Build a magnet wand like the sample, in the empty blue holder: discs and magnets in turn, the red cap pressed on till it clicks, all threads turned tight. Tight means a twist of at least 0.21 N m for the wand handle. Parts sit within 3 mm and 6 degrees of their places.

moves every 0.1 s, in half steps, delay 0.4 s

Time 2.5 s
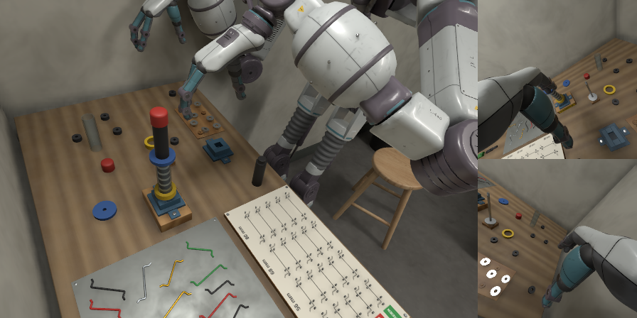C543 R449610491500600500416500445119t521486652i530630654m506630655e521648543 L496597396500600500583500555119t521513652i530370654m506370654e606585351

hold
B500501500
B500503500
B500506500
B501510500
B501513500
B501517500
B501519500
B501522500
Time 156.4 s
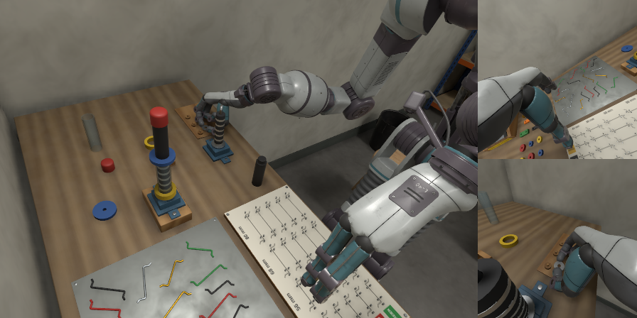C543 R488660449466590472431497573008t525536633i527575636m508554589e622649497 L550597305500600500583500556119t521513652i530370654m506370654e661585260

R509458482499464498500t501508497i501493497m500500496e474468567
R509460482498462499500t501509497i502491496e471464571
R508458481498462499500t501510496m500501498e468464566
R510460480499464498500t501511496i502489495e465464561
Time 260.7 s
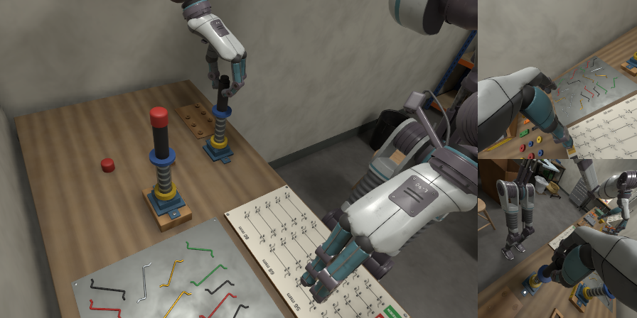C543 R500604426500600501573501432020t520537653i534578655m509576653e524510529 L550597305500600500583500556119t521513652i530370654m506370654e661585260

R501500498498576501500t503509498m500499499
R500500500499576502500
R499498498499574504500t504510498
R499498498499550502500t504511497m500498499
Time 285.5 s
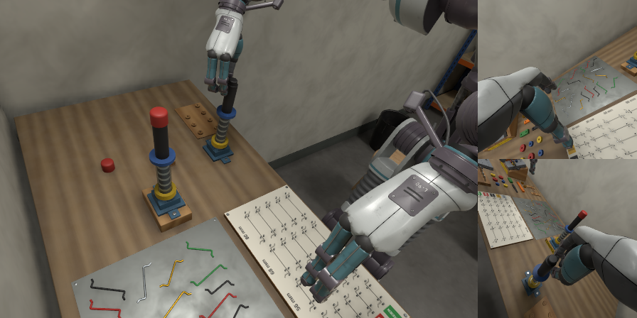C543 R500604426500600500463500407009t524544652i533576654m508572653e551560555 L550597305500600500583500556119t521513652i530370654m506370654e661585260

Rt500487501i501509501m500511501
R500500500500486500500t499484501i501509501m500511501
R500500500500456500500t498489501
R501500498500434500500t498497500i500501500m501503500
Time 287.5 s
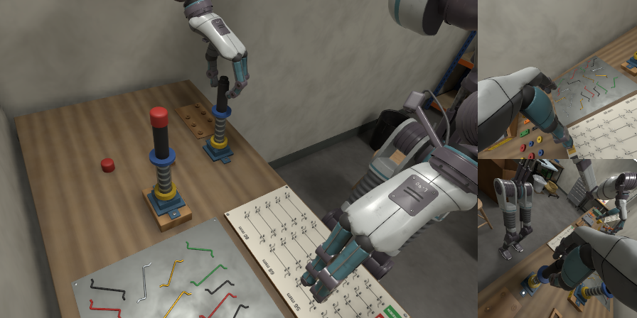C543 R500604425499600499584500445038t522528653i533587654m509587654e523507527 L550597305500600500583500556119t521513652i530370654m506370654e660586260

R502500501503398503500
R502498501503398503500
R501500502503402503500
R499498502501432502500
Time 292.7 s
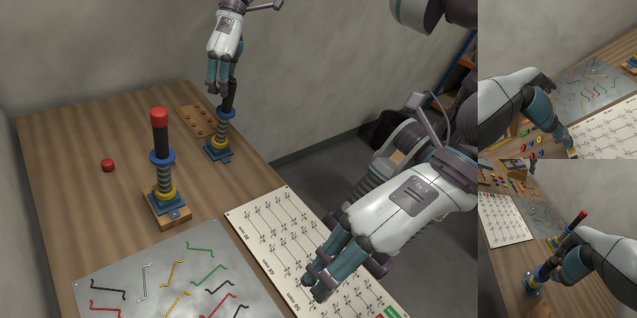C543 R500604425500600499463500407019t522537654i533577655m509577654e550553556 L550597305500600500583500556119t521513652i530370654m506370654e661585260

R500500500500428500500
R498500499500428500500e448358458
R498500499501428498500
R501500498501428498500
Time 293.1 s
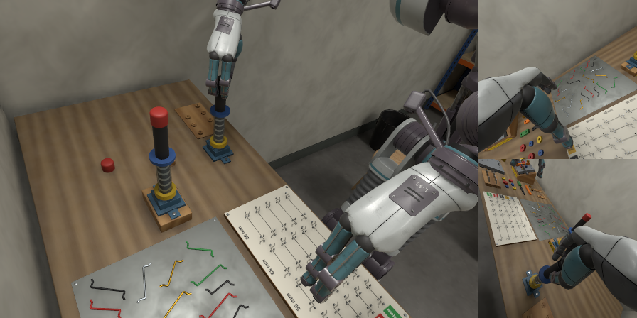C543 R500604426500600500477500403030t521533653i534583655m509583654e549550555 L550597305500600500583500556119t521513652i530370654m506370654e661585261

R501500496501420498500
R501502498501410498500
R501502496501400498500
R501500496501392498500
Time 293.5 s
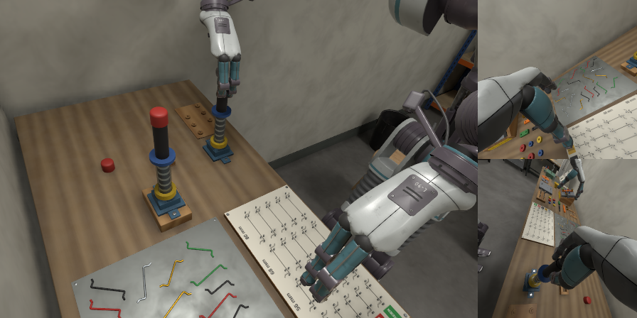C543 R500604426499600500528500404030t521533653i534583655m509583654e538524547 L550597305500600500583500556119t521513652i530370654m506370654e661585260

R501500496502386501500
R503500497502384501500
R503500497504384501500
R502500499504384501500
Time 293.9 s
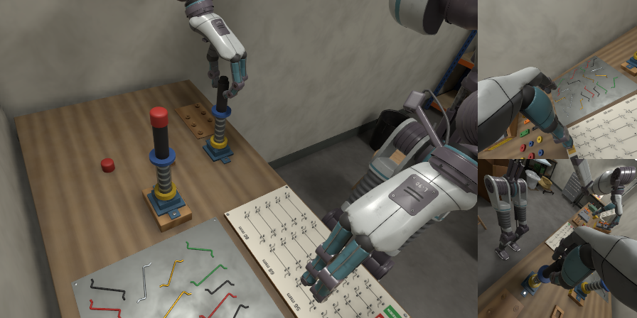C543 R500604426499600499573500432030t521533653i534583655m509583654e524508529 L550597305500600500583500556119t521513652i530370654m506370654e661585260

R502500499504386501500
R504502501504386501500e484470427
R502500501504410501500
R502498501502452501500
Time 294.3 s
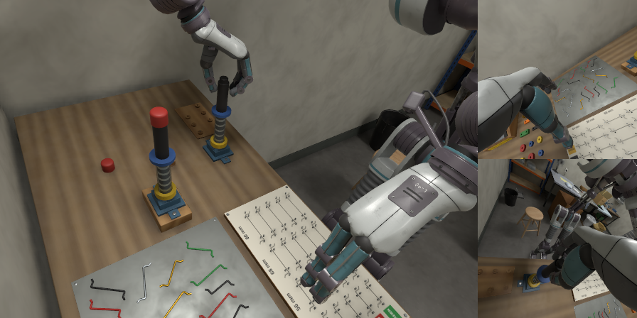C543 R500604425500600498598501518030t521533653i534583655m509583654e513501507 L550597305500600500583500556119t521513652i530370654m506370654e661585260

R499500502502486501500
hold
hold
hold
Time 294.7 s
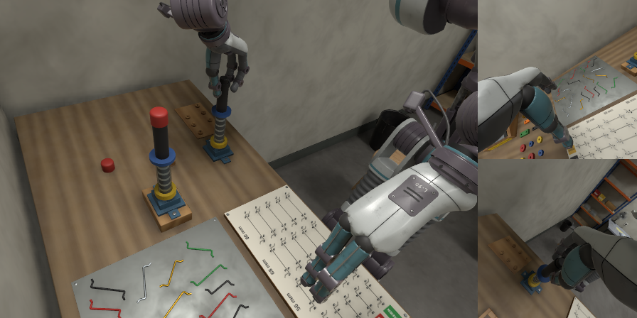C543 R500604425500600499563501578030t521533653i534583655m509583654e510495494 L550597305500600500583500556119t521513652i530370654m506370654e661585261

R502500499t500501500i500498500m500498500
Rt500504500i500495500m500495500
Ri500495500m500495500
R499502502500502500500t500504500i500495500m500495500
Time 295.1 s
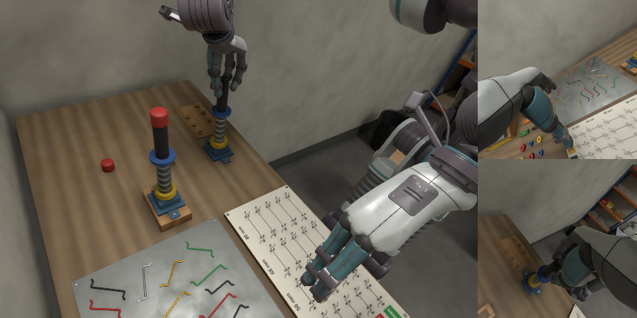C543 R500604425500600500553500585030t521533653i534583655m509583654e509495493 L550597305500600500583500556119t521513652i530370654m506370654e661585261

R500502500500504500500t500499500i499500500m500495500
R500500500500514500500m500495500
R498500499500550500500m500495500
R498502501500588500500m500495500
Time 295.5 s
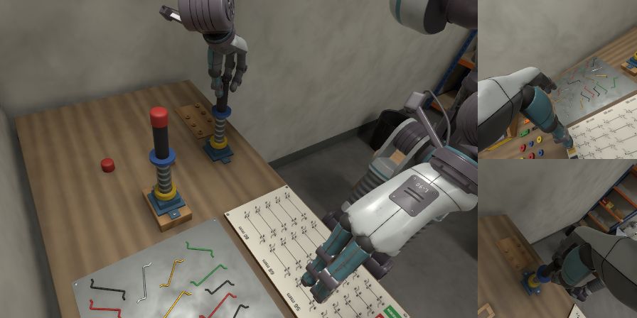C543 R501604425500600500554500584024t521535653i534580655m509579655e509495492 L550597305500600500583500556119t521513652i530370654m506370654e661585261

R497502503500608500500i500499500m500499500
R497500503498612499500t501512497i500493498m500496497
R497498503498612499500t503524493i499487496m499491495
R499498502499604498500t504532489i498484494m499487493
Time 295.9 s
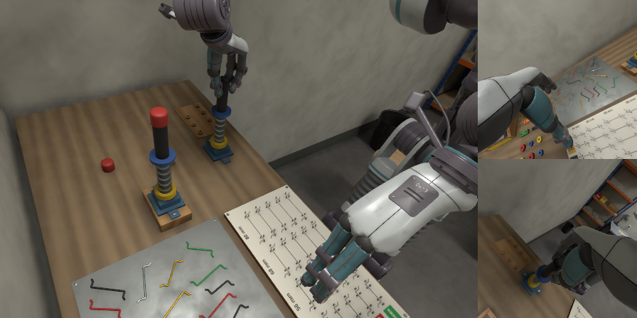C543 R501604425500600500561500580023t521534653i533580655m509574655e510496494 L550597305500600500583500556119t521513652i530370654m506370654e661585261

R500498500499568498500t507529490i497483494m499490495
Ri496480493m500493497
Rt510526491i496478493m500495499
Rt511526491
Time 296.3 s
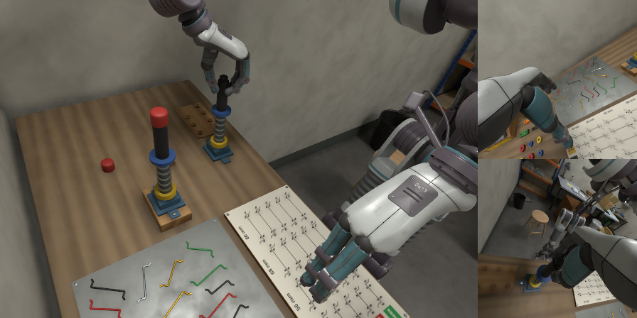C543 R500604425499600501600501505015t519538652i534578655m509568653e514501509 L549597305500600500583500556119t521513652i530370654m506370654e661585261

Rt511528490i495477492m499494498
hold
R501498502
Rt513528489i496476491m500496498
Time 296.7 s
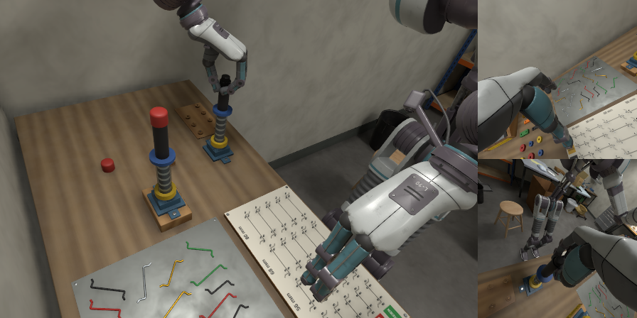C543 R500604425500600500597500476008t516542651i535579655m509562650e517504516 L550597305500600500583500556119t521513652i530370654m506370654e661585261

R502498501499502502500
hold
hold
Rt513528489i495475491m500497499
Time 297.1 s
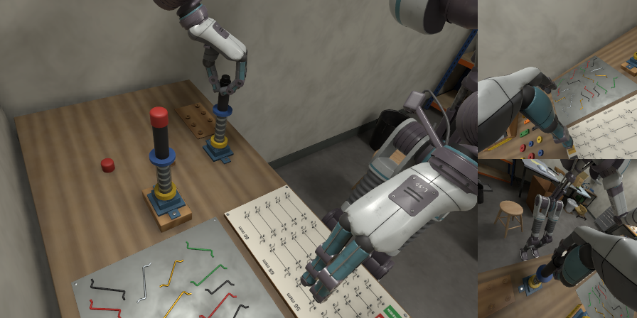C543 R500604425501600500597499476007t516543651i534579655m508561651e517504517 L550597305500600500583500556119t521513652i530370654m506370654e661585261

R499498502500498500500t507515496i497487497m500499500
R498498501500496500500t499500500i499500500m500501500
R498498499500484500500t500499500i499500500
R500498500500468500500i500500499m500501500
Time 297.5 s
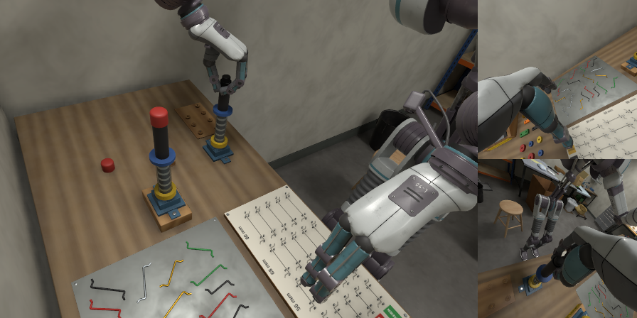C543 R500604425500600500597500476007t517543651i536579655m508560651e517504517 L550597305500600500583500556119t521513652i530370654m506370654e661585261

R500498500500466500500t501499499i500500499m500502500
R500500500500480500500t500499500i500501500m500502500
R500500500t500495500i500504500m500506501
Rt503491501i499507499m500515502
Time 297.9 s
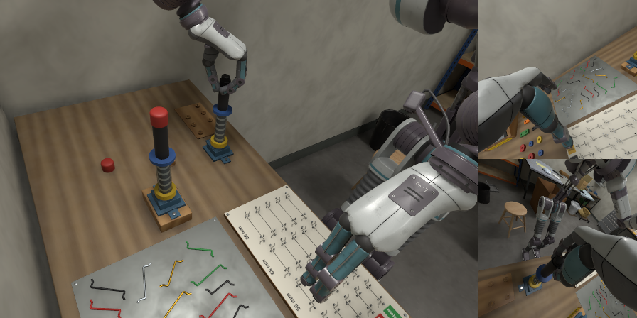C543 R500604426500600500599500485010t516541652i535581656m508561651e517504516 L550597305500600500583500556119t521513652i530370654m506370654e661585261

Rt504489501i499508499m501520502
Rm501518502
Rt502497501i499501500m501511502
hold
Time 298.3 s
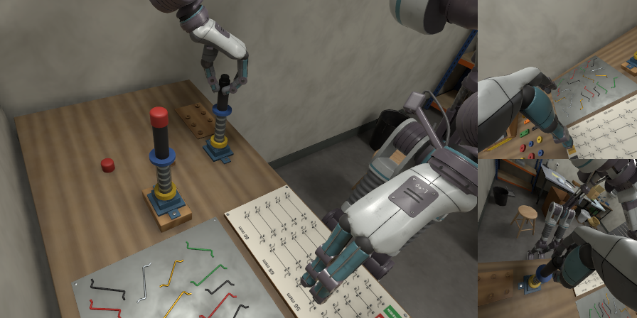C543 R500604425500600500600500497014t516539652i536583655m508564651e515503512 L550597305500600500583500556119t521513652i530370654m506370654e661585261

Ri499497500
hold
hold
R501500498t501504500i500498500m500497500
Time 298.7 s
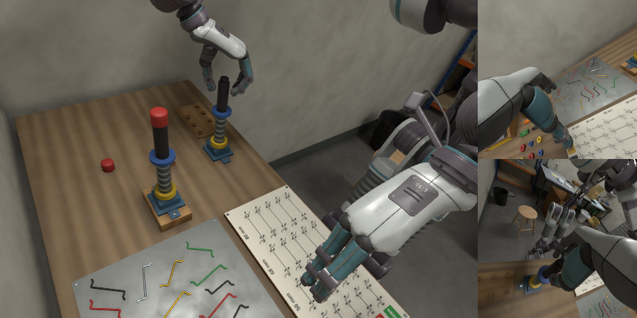C543 R500604426500600500600500497039t520528653i534590654m509586654e515503512 L550597305500600500583500556119t521513652i530370654m506370654e661585261

R499500496t501505500i500496500m500495500
R499500496500502500500t500505500i500496500m500495500
Rt500504500i500496500m500495500
Rt500504500i500496500m500495500
Rt500504500i500496500m500495500
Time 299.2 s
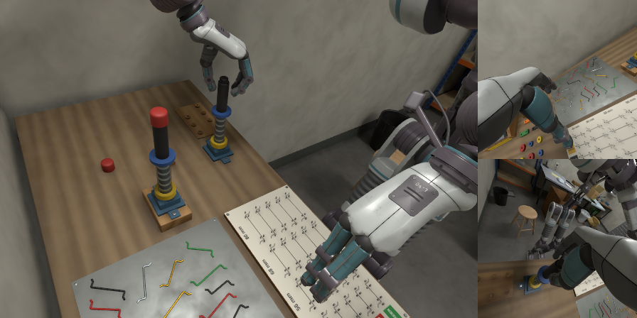C543 R500604425500600500600500497035t521531653i533586654m509586654e515503512 L550597305500600500583500556119t521513652i530370654m506370654e661585261

Rt500504500i500496500m500495500
R500500500500502500500t500499500i500501500m500495500
R500500500500504500500t500507498i500498499m499498499
R500500500500512500500t502519494i499492497m499493496e505498510
